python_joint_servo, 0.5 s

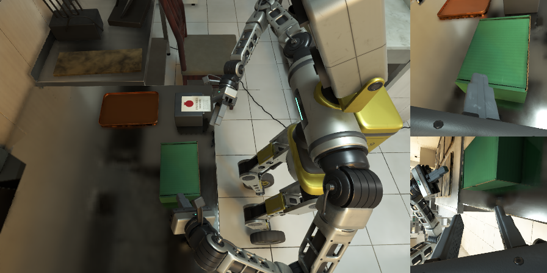R joints 45 81 -77 140 -89 10 31, 321 -103 117, 36 85 -39, 28 -50 -82, 44. L joints 13 38 -2 115 -97 75 -69, 443 171 123, 37 -77 -53, -89 -13 -43, 0. Torso joints 421. Base. Camera 390 385 846, -3 -51 -86, -100 4 2
right.servo_j([0.777, 1.416, -1.337, 2.439, -1.556, 0.168, 0.549])
right.gripper.move(0.044)
left.servo_j([0.219, 0.657, -0.038, 2.015, -1.697, 1.314, -1.207])
left.gripper.move(0.000)
torso.move(0.421)
base.move(0.000, 0.000, 0.000)

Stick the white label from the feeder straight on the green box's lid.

right.servo_j([0.464, 1.534, -1.102, 2.451, -0.598, 0.098, -0.262])
right.gripper.move(0.040)
left.servo_j([0.299, 0.663, -0.087, 1.987, -1.696, 1.373, -1.040])
